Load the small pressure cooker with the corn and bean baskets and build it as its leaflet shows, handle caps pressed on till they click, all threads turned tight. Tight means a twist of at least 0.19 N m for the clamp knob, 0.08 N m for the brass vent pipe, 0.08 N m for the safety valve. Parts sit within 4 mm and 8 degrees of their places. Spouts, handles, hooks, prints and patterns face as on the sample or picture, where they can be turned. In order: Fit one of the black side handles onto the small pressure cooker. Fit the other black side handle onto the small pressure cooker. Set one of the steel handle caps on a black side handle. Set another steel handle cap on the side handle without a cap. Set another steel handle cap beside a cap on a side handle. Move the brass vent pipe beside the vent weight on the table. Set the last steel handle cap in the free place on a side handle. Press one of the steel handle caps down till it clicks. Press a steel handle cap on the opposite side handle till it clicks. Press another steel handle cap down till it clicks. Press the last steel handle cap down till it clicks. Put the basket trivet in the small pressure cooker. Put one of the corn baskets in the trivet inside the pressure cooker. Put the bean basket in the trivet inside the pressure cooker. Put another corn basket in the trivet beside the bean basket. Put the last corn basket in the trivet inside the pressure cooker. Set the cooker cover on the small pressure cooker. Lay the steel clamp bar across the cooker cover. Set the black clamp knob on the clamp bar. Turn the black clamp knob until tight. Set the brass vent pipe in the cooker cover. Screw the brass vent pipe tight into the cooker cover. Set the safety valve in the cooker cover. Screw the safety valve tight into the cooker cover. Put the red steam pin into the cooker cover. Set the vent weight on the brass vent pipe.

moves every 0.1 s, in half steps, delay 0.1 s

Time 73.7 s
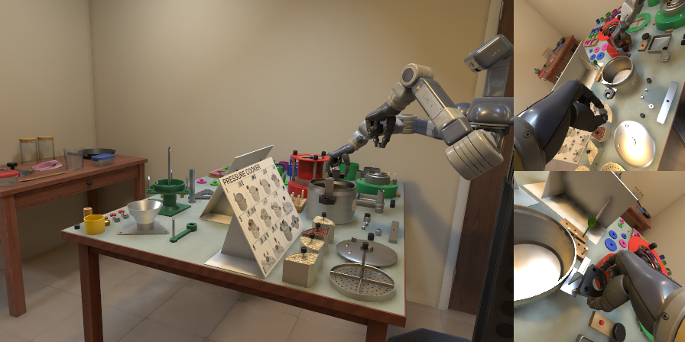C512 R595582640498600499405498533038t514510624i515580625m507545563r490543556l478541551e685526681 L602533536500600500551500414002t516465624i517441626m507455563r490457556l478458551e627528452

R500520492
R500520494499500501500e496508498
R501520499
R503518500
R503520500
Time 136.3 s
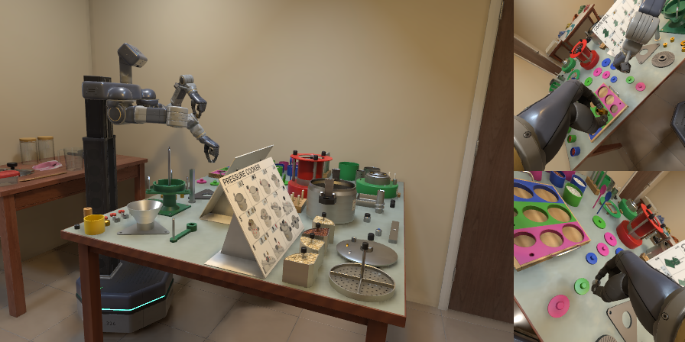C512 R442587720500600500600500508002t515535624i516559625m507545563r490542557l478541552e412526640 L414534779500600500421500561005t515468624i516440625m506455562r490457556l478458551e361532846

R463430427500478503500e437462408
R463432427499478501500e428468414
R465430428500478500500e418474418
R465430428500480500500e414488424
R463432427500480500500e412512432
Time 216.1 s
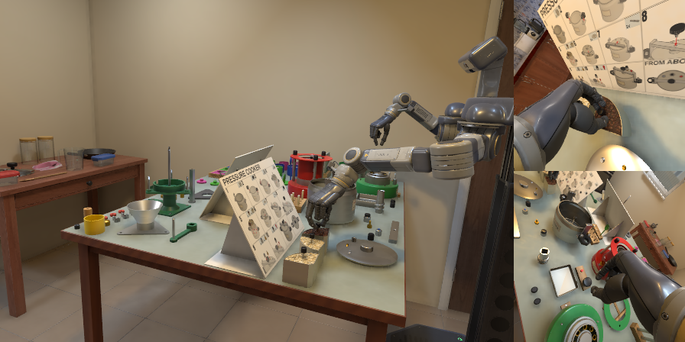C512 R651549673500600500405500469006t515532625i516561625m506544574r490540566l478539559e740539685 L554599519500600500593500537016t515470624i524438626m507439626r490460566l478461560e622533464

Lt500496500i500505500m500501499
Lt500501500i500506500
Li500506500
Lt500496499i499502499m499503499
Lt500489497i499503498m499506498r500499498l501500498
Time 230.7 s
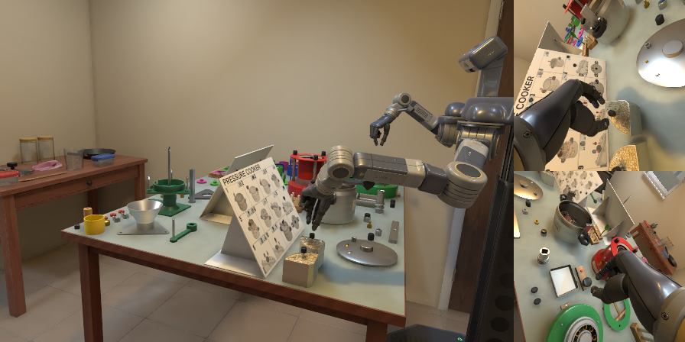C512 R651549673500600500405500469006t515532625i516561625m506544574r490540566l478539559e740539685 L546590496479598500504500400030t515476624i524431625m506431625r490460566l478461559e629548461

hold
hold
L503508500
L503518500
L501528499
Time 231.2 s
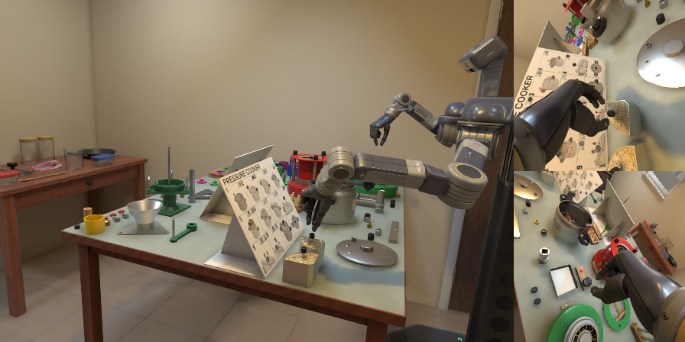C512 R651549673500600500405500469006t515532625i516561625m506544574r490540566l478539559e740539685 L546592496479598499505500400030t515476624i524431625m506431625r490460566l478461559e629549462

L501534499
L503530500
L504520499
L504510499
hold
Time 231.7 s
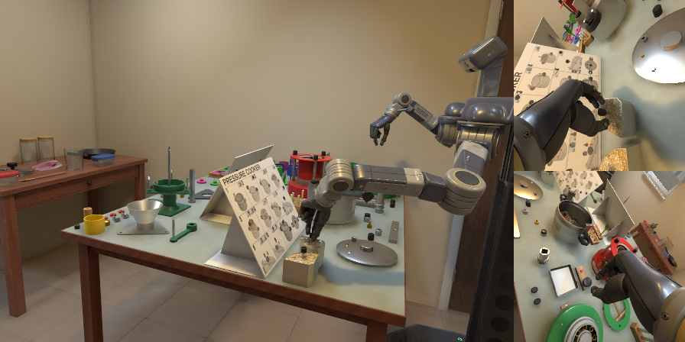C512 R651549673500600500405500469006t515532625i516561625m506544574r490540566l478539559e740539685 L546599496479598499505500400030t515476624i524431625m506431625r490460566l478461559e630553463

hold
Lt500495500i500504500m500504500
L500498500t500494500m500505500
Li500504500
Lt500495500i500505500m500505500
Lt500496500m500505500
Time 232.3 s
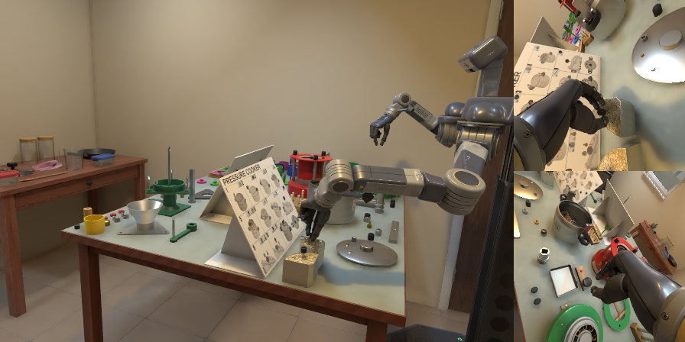C512 R651549673500600500405500469006t515532625i516561625m506544574r490540566l478539559e740539685 L546599496479598499505500400020t515470624i524435625m506436625r490460566l478461559e630553463

Lt500496500i500505500m500505500
Lt500496500i500505500m500505500
Lt500501500i500505500m500505500
Lt500501500i500505500m500505500
Li499505500m500499500
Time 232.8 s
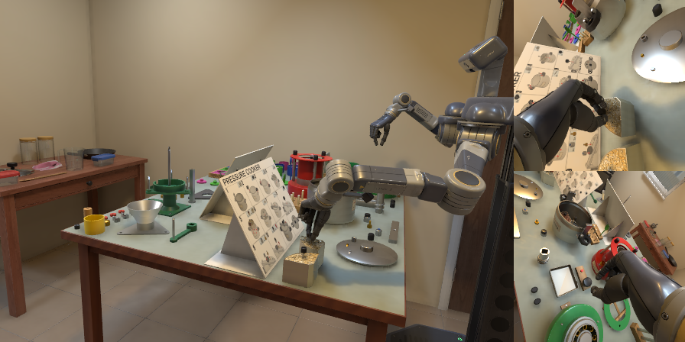C512 R651549673500600500405500469006t515532625i516561625m506544574r490540566l478539559e740539685 L546599496479598499505500400011t515468625i524443626m506443626r490460566l478461559e630553463

Li499506500
L501500499t500493498i499502499m500503498r500500499
Lt501488497i499503498m500507498r500500497l501500498
Lt501490497i499501498m500505498
Li499503499r500500497l501500497
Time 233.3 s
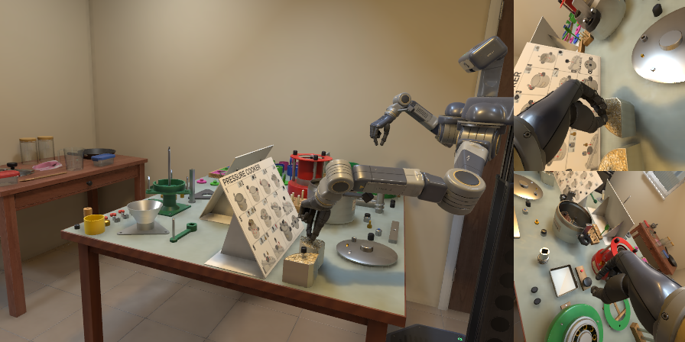C512 R651549673500600500405500469006t515532625i516561625m506544574r490540566l478539559e740539685 L546599496479598499505500400009t515467624i524444625m507443625r490460564l479460558e629553463

Lt501491497i499504498m499504498r500500497
Lt500490497i499505498m499505498r500500497l500500498
Lr500500497l500500498
Lr500500497l500500498
L503496500l500499498
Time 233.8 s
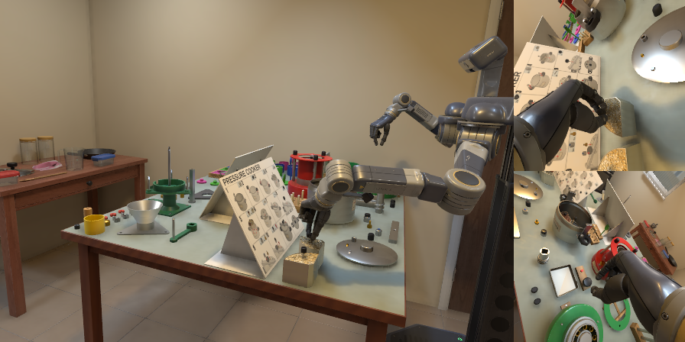C512 R651549673500600500405500469006t515532625i516561625m506544574r490540566l478539559e740539685 L546599496479598499505500400009t515467624i524444625m506444625r490460560l479460555e630553463

L503484500r500499497l500499498
L500468500e494478494
L500440500t501489497m500506498l500499498
L503414500500498500500t501487496i499506498m500507497r499499499
L504398502t501486496i499507498m500508497
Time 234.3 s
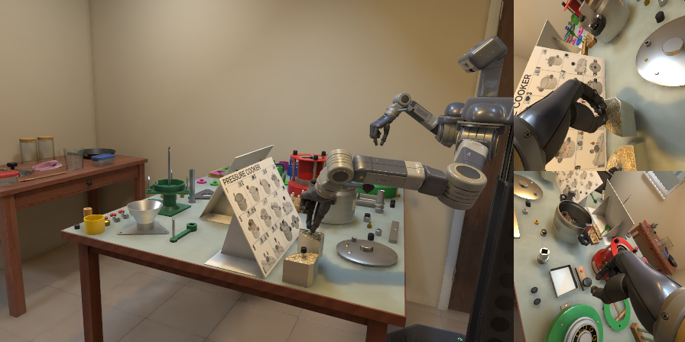C512 R650549673500600500405500469006t515532625i516561625m506544574r490540566l478539559e740539685 L545590496479598499505500400008t515466624i524444625m506443625r490459557l478459552e629549462

L503392503500498500500t500486496r499499499l500499499e490442493
L504392510500496500500r500498499
L507396519m499508496
L513410543500498500500
L518428565500496500500e490464504
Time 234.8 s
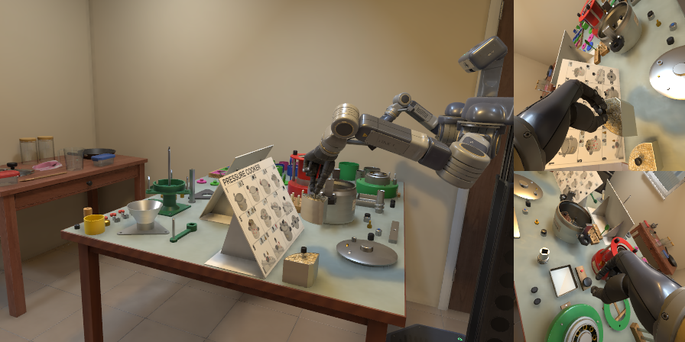C512 R651549673500600500405500469006t515532625i516561625m506544574r490540566l478539559e740539685 L547559501479598498508500400007t515466624i524445625m506443626r490457556l478458551e626533460

L525452584500496500500e493476504
L528470595e487486510
L527480601500498500500e481490515
L527486601500496500500e477488519
L527488601e475490521
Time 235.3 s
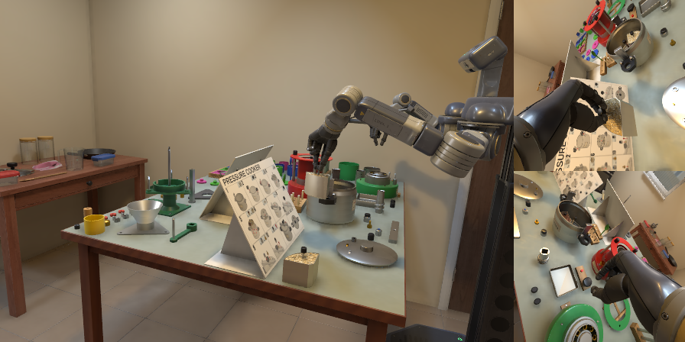C512 R651550673500600500405500469006t515532625i516561625m506544574r490540566l478539559e740539685 L553552525480598497511499401007t515466624i524445625m506444626r490457556l478458551e624529462

L529486603501498501500e473484526
L530486601501498501500e468480533
L530486601500496500500e465478539
L529486603e464480543
L527486601501498501500e464476549
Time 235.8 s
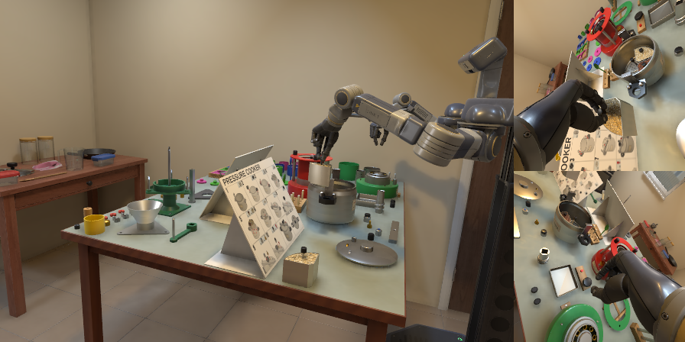C512 R651549673500600500405500469006t515532625i516561625m506544574r490540566l478539559e740539685 L560548553480598496514499401007t515466624i524445625m506444626r490457556l478458551e616524470

L529488600501498501500e465476553
L529486600e465472561
L527486598501496499500e467468567
L526490594e472476566
L525502587501498501500e474486566
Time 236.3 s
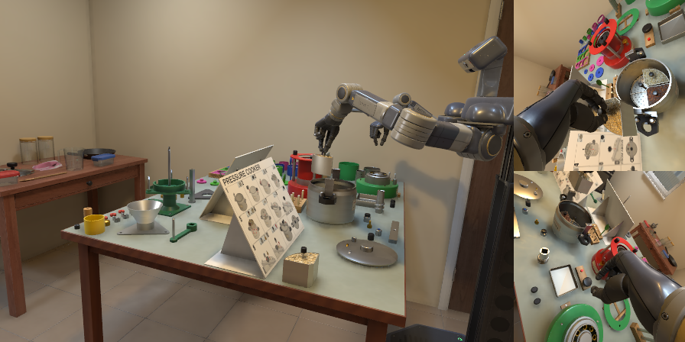C512 R651550673500600500405500469006t515532625i516561625m506544574r490540566l478539559e740539685 L568546584480598496516499401007t515466624i524445625m506444626r490457556l478458551e604515490

L522520575501498501500e479496559
L516544554501496501500e485512539
L511562531e490524521
L507554513e494524508
L504534502t499487496i498505498m500509496
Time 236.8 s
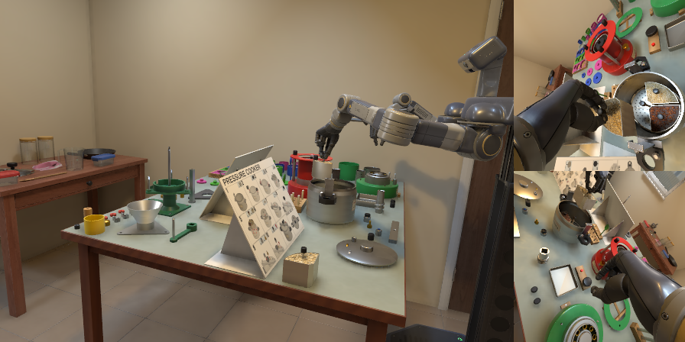C512 R651550673500600500405500469006t515532625i516561625m506544574r490540566l478539559e740539685 L571558598480598496518500402007t515466624i524445625m506444626r490457556l478458551e600518499

L503514497
hold
hold
hold
hold
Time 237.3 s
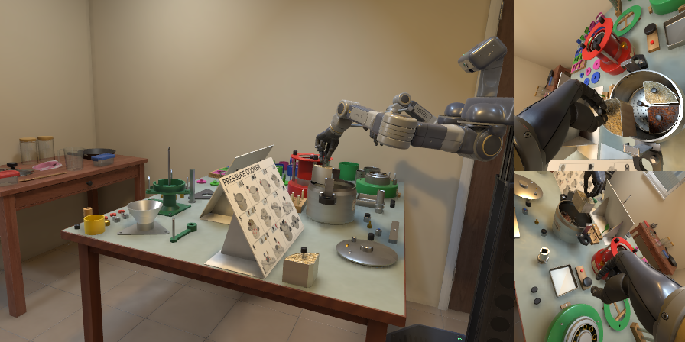C512 R651550673500600500405500469006t515532625i516561625m506544574r490540566l478539559e740539685 L571560598479598496518500402007t515466624i524445625m506444626r490457556l478458551e600519499

L500498494
hold
L502496496
hold
L503496497500498500500
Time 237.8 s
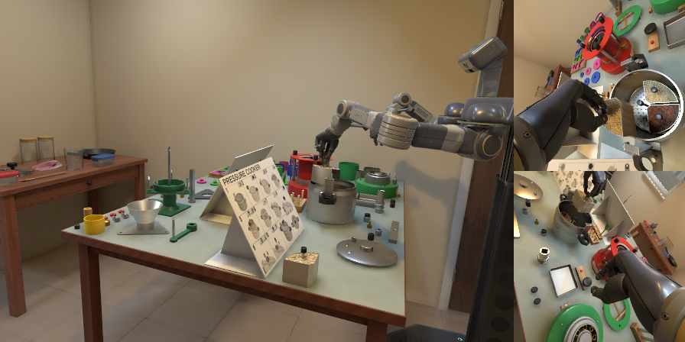C512 R651550673500600500405500469006t515532625i516561625m506544574r490540566l478539559e740539685 L571560598479598496518500402007t515466624i524445625m506444626r490457556l478458551e600520498

hold
L500500497501504499500
L499502496504512496500
L500510494507514496500
L500524494506512497500
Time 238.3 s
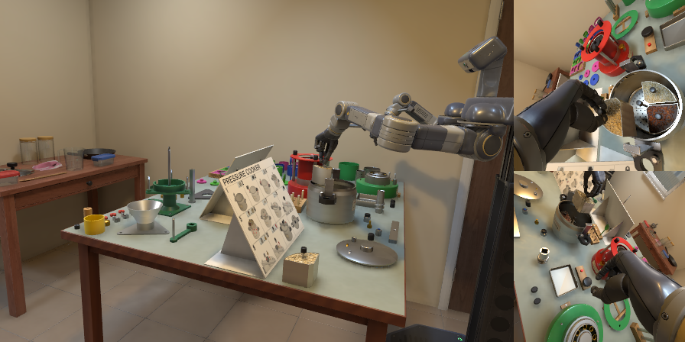C512 R651550673500600500405500469006t515532625i516561625m506544574r490540566l478539559e740539685 L571561598481598499514502401007t515466624i523445625m506444626r490457556l478458551e600522498

L502538496
L503552497501502499500e500528500
L501560499e502526496
L501562499
L503558497
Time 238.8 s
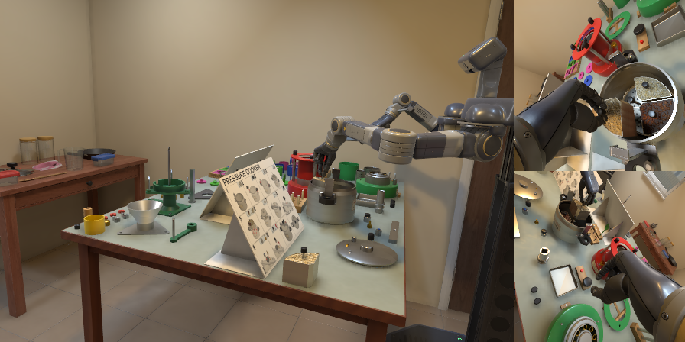C512 R651550673500600500405500469006t515532625i516561625m506544574r490540566l478539559e740539685 L571575598483598502509503400007t515466624i523445625m506444626r490457556l478458551e601530496

L503554497
L503546497500500503500t498487496m500509495
L504536499497500506500
L506528500496500507500e500502503
L507528502497500508500e498498507
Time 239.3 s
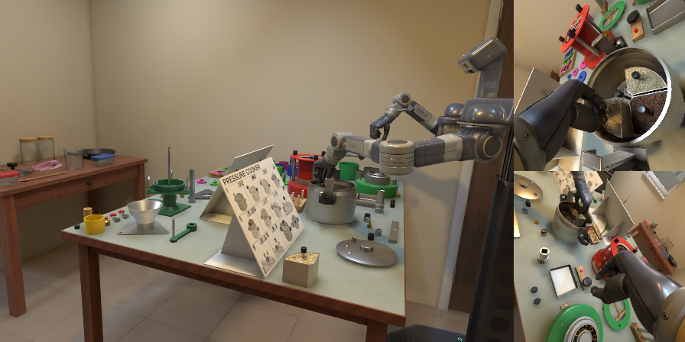C512 R651549673500600500405500469006t515532625i516561625m506544574r490540566l478539559e740539685 L571589597480598500509502400008t514467625i523445625m507444625r490457556l478458551e601538496

L508522500t500486496i499504499
L510514502
L506506500501500499500
L500504497502500496500
L494502494503500494500
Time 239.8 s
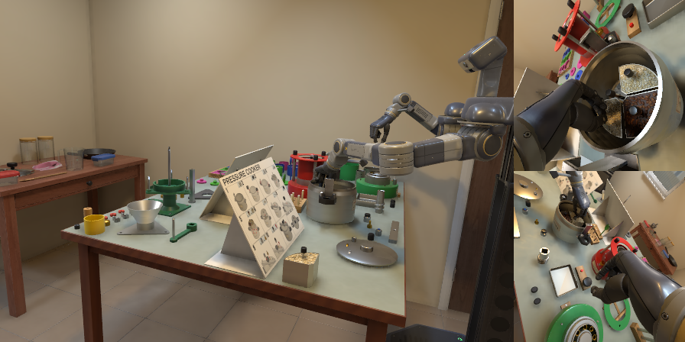C512 R651550673500600500405500469006t515532625i516561625m506544574r490540566l478539559e740539685 L572594598478598500509502400008t514467625i524445625m507444625r490457556l478458551e601539497

L494502494504500493500
L494502494
L499500496501500499500
hold
hold
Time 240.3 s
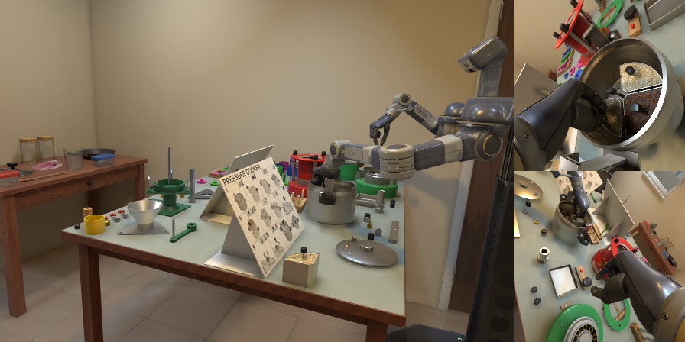C512 R651550673500600500405500469006t515532625i516561625m506544574r490540566l478539559e740539685 L571595597482598502509504400008t515467625i524445625m507444625r490457556l478458551e602541496

hold
Lt500490497i500503499m499508496
L501498499t500497499i500501500m500503499
Lt500501500i500499500m500499500
Lt500502500i500498500m500498500
Lt500503500i500496500m500496500
Lt500504500i500495500m500496500
Lt500505500i500492500m500493500r500502504l500502503
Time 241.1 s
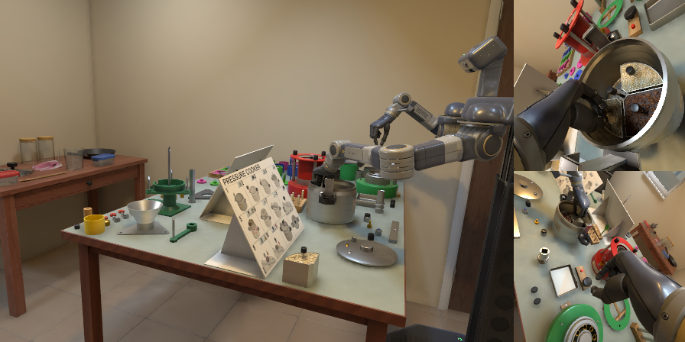C512 R651549673500600500405500469006t515532625i516561625m506544574r490540566l478539559e740539685 L571595598482598502509504400014t515470625i524442626m507441626r490457556l478458551e602541496

Lt500501500r500501504l501503505
Lm500497500r500502507l501502506
Li500499500r500500504
Lr500500503l500500504
Lr500500502l500501502
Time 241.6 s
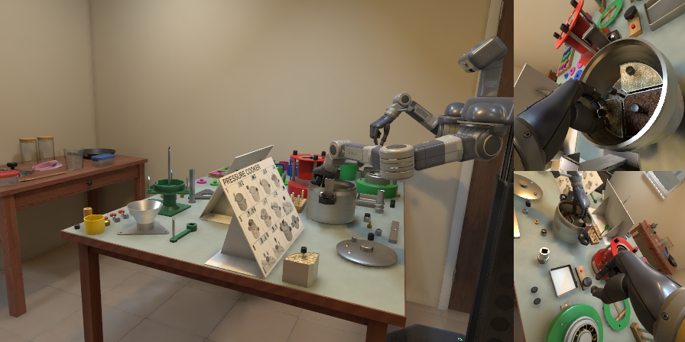C512 R651550673500600500405500469006t515532625i516561625m506544574r490540566l478539559e740539685 L571595598482598502509504400022t515472625i524435626m507435626r490459563l479460557e602541496

Lr500500502l500500502
hold
Lr500500502l501500501
L503496497t500503500i500497500m500497500r500501501
L503486497t500504500i500496500m500496500r500501501
L501470499
L501444499
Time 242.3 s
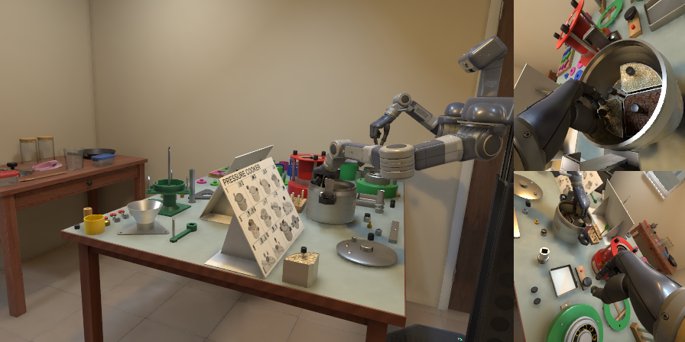C512 R651550673500600500405500469006t515532625i516561625m506544574r490540566l478539559e740539685 L571594597482598502509504400026t515474625i524433625m507433626r490459566l479461560e602541496

L502422496e494458500
L499412487e497450491
L495414477499498499500e502456484
L490432457499490496500e508468476
L484454440500478494500e514478462
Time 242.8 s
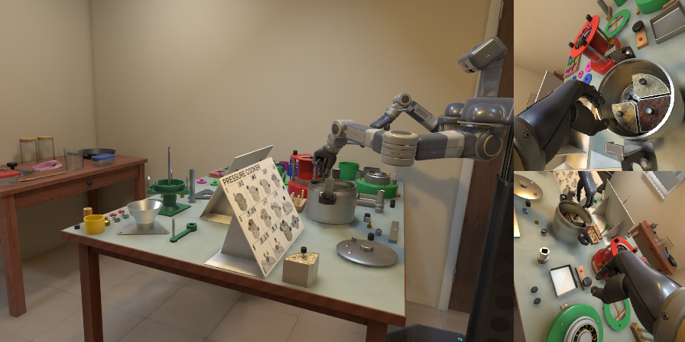C512 R651550673500600500405500469006t515532625i516561625m506544574r490540566l478539559e740539685 L570574595482598502510503401030t515476625i524431626m507431626r490460566l479461560e601530494

L479480423502472493500e524486447
L475498410503468492500e531498437
L474508403502468490500e535504436
L474514400502468490500e538508441
L473516399502468493500e541510444
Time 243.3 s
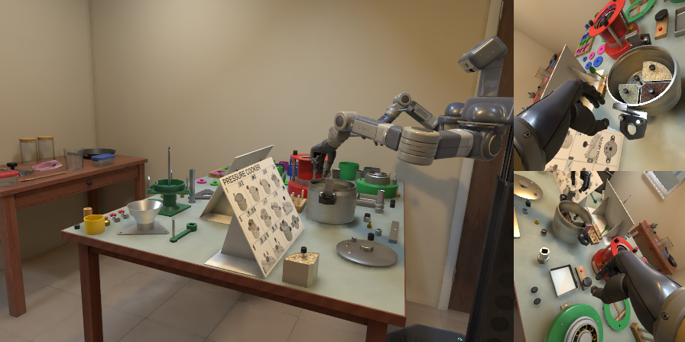C512 R651549673500600500405500469006t515532625i516561625m506544574r490540566l478539559e740539685 L565569574490599499536503407030t515476625i524431626m507431626r490460566l479461560e609527479

L473514399502468493500e545510443
Re499502501 L473514399503468492500e545510452
L473514399504466493500e545508454
Re500494500 L473514399504466493500e545510460
L473514399504468493500e540516467
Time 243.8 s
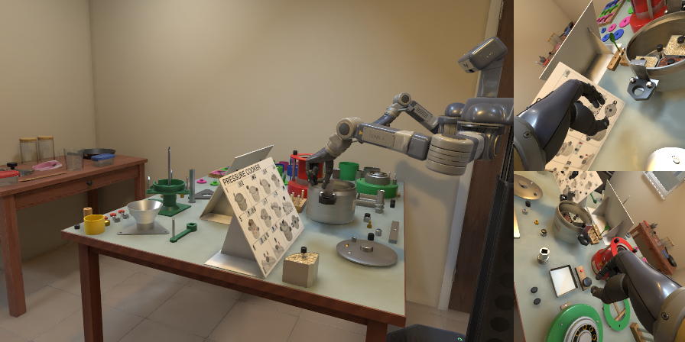C512 R651550673500600500405500469006t515532625i516561625m506544574r490540566l478539559e740539685 L556574543498600501566502425030t515476625i524431626m507431626r490460566l479461560e624531461

L473514399506468494500e539508471
L475518399506468494500
L475514399506468494500
L474514400506468494500e529512484
L473512399506468494500e527504485
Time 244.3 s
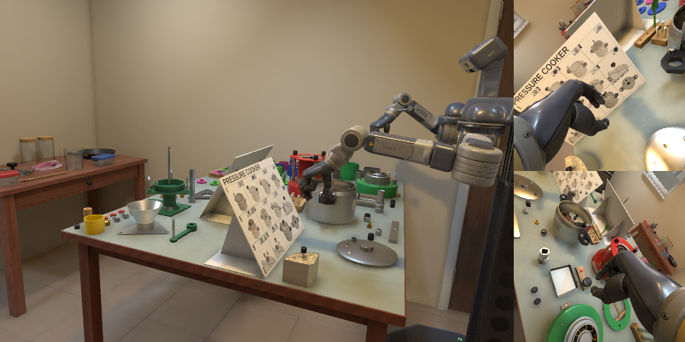C512 R651549673500600500405500469006t515532625i516561625m506544574r490540566l478539559e740539685 L550578518503600507584501446030t515476625i524431626m507431626r490460566l479461560e633534455

L475514399507468496500e524510488
L475516399509468497500e521514491
L474514400507468499500e516508493
L475512405506468497500
L479512412506470497500
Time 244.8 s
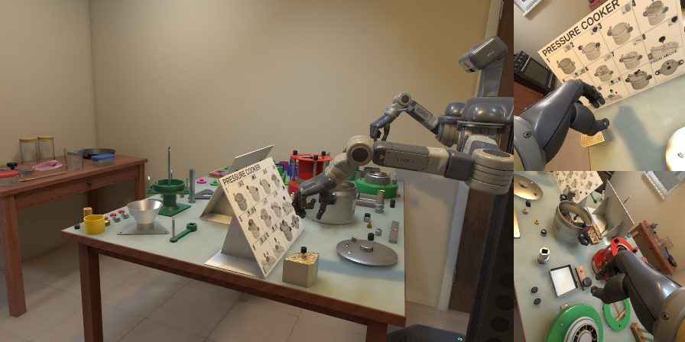C512 R651549673500600500405500469006t515532625i516561625m506544574r490540566l478539559e740538685 L542582490503599515597501475030t515476625i524431626m507431626r490460566l479461560e640537452

L485510429504478499500
L488508447503484500500
L491510464503488500500e499500501
L495518474503490500500
L499522484
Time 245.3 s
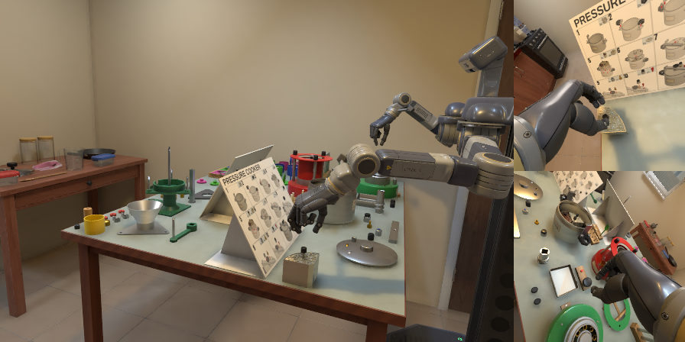C512 R651549673500600500405500469006t515532625i516561625m506544574r490540566l478539559e740538685 L537585472501598520600500495030t515476625i524431626m507431626r490460566l479461560e640539452

L502522496
L503514500
L501504501
hold
hold
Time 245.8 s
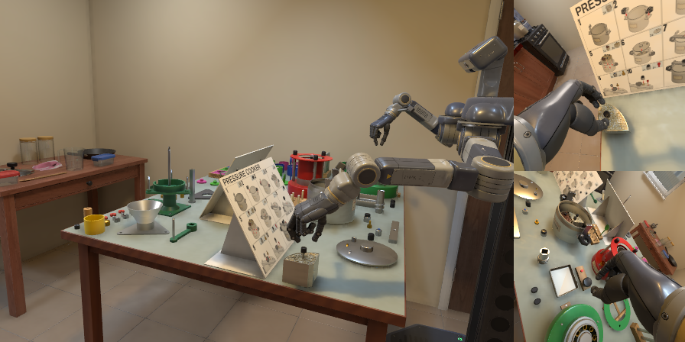C512 R651549673500600500405500469006t515532625i516561625m506544574r490540566l478539559e740538685 L537590470501598521600500497030t515476625i524431626m507431626r490460566l479461560e640541453

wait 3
L501498501
hold
hold
L503498500
hold
L503502500
L501510501
L501522501
L500534500
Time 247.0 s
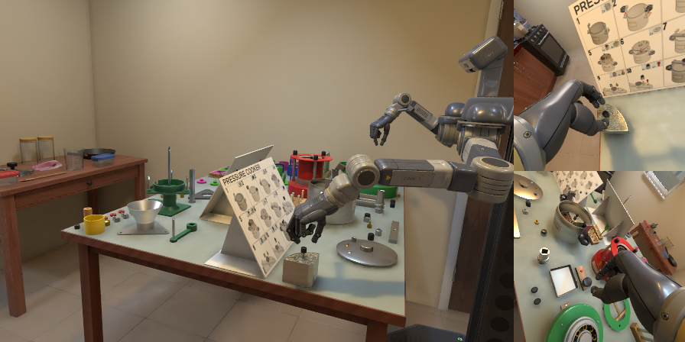C512 R651549673500600500405500469006t515532625i516561625m506544574r490540566l478539559e740538685 L537592470501598521600500497030t515476625i524431626m507431626r490460566l479461560e640542453

L500534500
L500526503
L501514501499500501500
hold
hold
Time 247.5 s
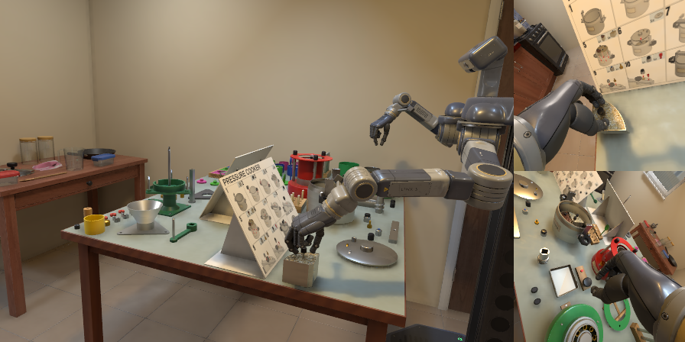C512 R651549673500600500405500469006t515532625i516561625m506544574r490540566l478539559e740538685 L536599471501598520600500497030t515476625i524431626m507431626r490460566l479461560e640546454

hold
Lt500492500i500506500m500506500
L500498500
Li500506500m500506500
Lt500494500i500506500m500506500
Lt500494500i500506500m500506500
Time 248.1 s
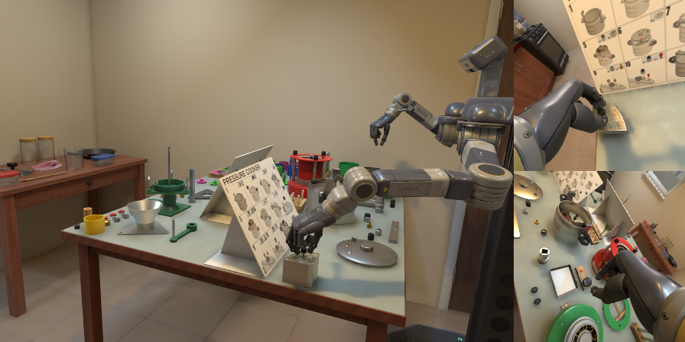C512 R651549673500600500405500469006t515532625i516561625m506544574r490540566l478539559e740538685 L536599471501598520600500497017t515468625i524437626m507437626r490460566l479461560e639546454

Lt500494500i500506500m500506500
Lt500499499i500506500m499502499
Li500506500
Lt501493498i499502499m499504498
L501500499t501486497i499503498m500507498r500500499l500500499
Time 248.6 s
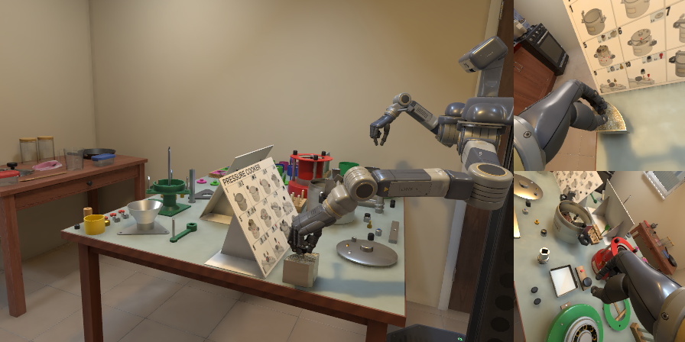C512 R651549673500600500405500469006t515532625i516561625m506544574r490540566l478539559e740538685 L536599471501598520600500497010t515467625i525445626m506441626r490460566l479461560e639546454

Lt502483496i498503498m500508498r500500497l500500497
Lt501485496i499505498l501500497
Lt501487496m500508497r500500497
Lr500500497l501499497
Lt500487496i498506498
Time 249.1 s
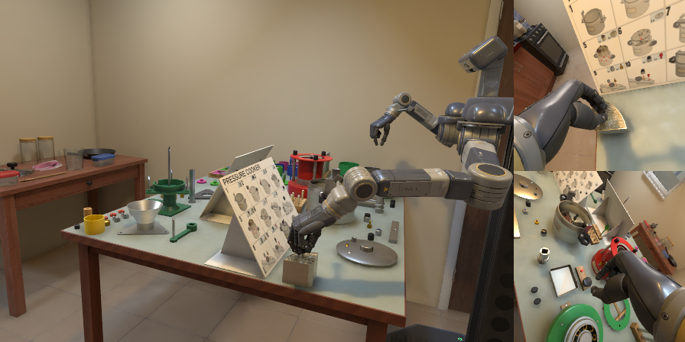C512 R651549673500600500405500469006t515532625i516561625m506544574r490540566l478539559e740538685 L536599471500598520600500497007t515464625i524444626m506441627r490460563l479461557e639547454

Lr500500497
Lr500500497l500500498
L503492500
L503480500r500499497l500500498e499484496
L500454500e497472494
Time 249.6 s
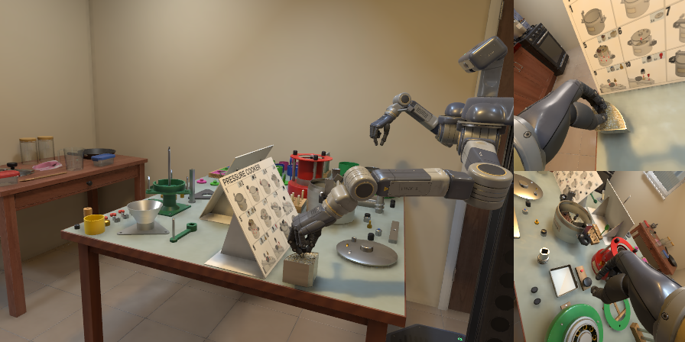C512 R651549673500600500405500469006t515532625i516561625m506544574r490540566l478539559e740539685 L536598471501598520600500497008t515464625i524444626m507441627r490460558l479460553e640546454

L501426499t500485495i499507497m499510495l500499499e499462493
L504404502t501483494r499499499l500499499e500452492
L503392503m499511495e494444494
L503392506i498506498r499499499l500499499e490446498
L504394510r500498499e494446500
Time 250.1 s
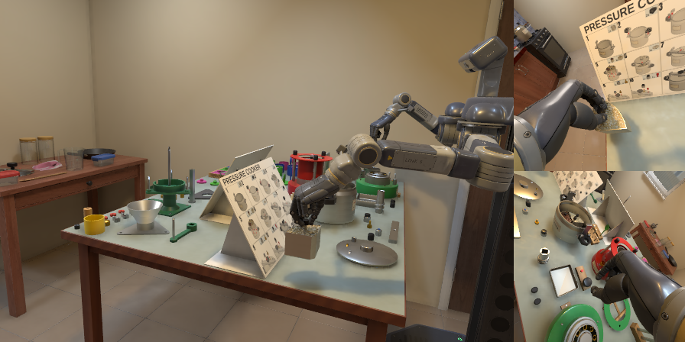C512 R651549673500600500405500469006t515532625i516561625m506544574r490540566l478539559e740539685 L536575470500598520600500497007t515464625i524445625m506441627r490458556l478459552e639535452

L509404527500498500500e500448500
L517416553e499454501
L524438574e501460501
L529462588e506470500
L530478595e500474503
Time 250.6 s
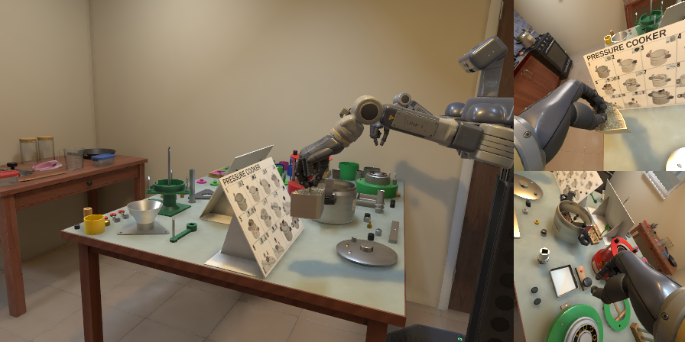C512 R651549673500600500405500469006t515532625i516561625m506544574r490540566l478539559e740539685 L540554484500598520600500498007t515464625i524444625m506441627r490457556l478458551e639522452

L530486598e493476507
L532488600e490472510
L533490601503498500500e483474514
L533490601
L532488600e461498523
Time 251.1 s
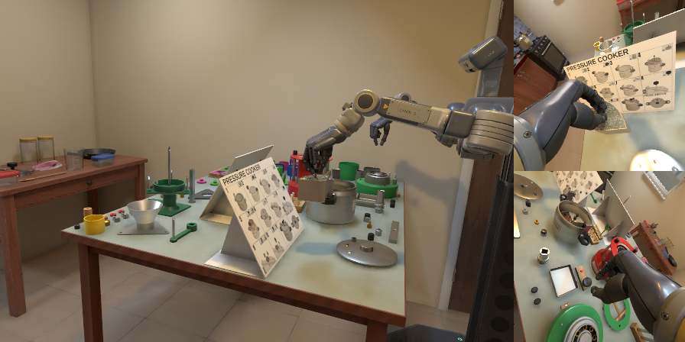C512 R651549673500600500405500469006t515532625i516561625m506544574r490540566l478539559e740538685 L548551512500598521600500499007t515464625i524444625m506441627r490457556l478458551e638514454

L530488601500500500500e454504527
L530490601e448508533
L532488600e440514544
L532488600e439510550
L532490600e438512557
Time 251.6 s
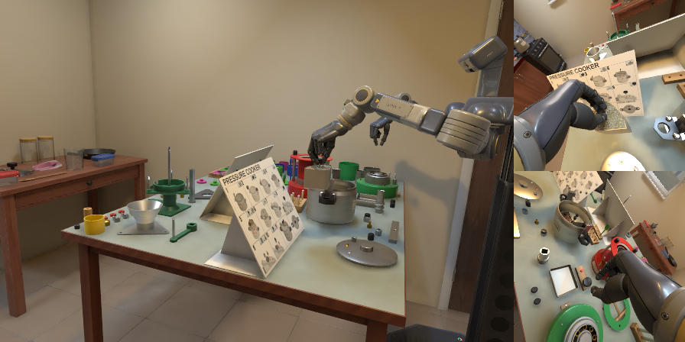C512 R651550673500600500405500469006t515532625i516561625m506544574r490540566l478539559e740539685 L557549543500598521600500499007t515464625i524444625m506441627r490457556l478458551e622516465

L532488600500498500500t500484494e436510566
L532490600e442494575
L532490600e452478577
L532488600e457474580
L533488598e461476587
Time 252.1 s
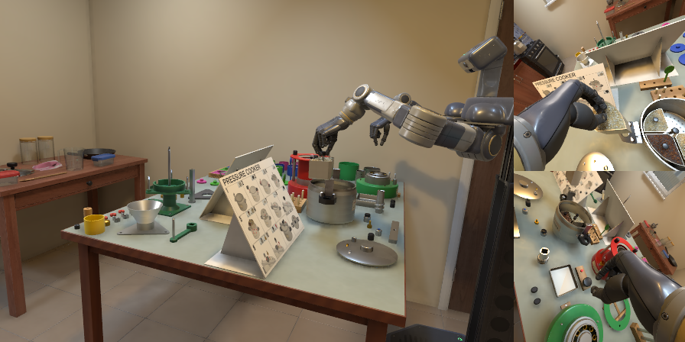C512 R651549673500600500405500469006t515532625i516561625m506544574r490540566l478539559e740538685 L565546572500598520600500500007t514464625i524444625m506441627r490457556l478458551e607513485

L532490597e468476591
L532490600e474478597
L532488597501498501500e479484597
L530488593e487488593
L526498585e492494588
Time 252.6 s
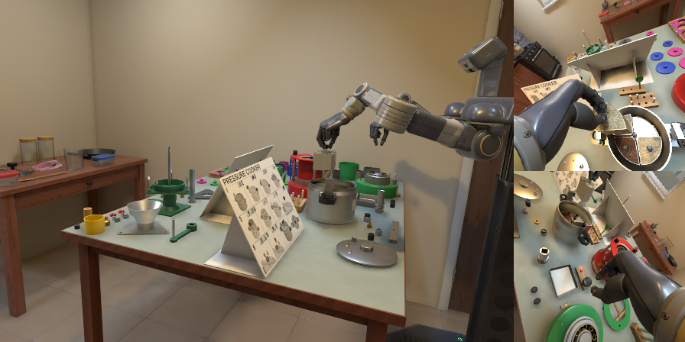C512 R651550673500600500405500469006t515532625i516561625m506544574r490540566l478539559e740538685 L572544597499598520600500501007t514464625i524444625m506441627r490457556l478458551e601508506

L525514578e497502583
L521536563e497514566
L515558541e496524542
L508560520501498499500
L506544506
